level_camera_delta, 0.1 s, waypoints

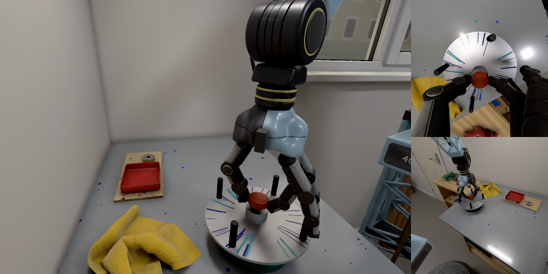R 107 255 331, -1 100 0, 89 1 -45, 31, tips 0 -28 176, 30 95 176, 0 26 178, -30 95 176. Camera 361, 1 38 92, 100 -3 0

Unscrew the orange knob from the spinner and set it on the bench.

R501499501500510500501t500499500i500500500m500501500r500501500
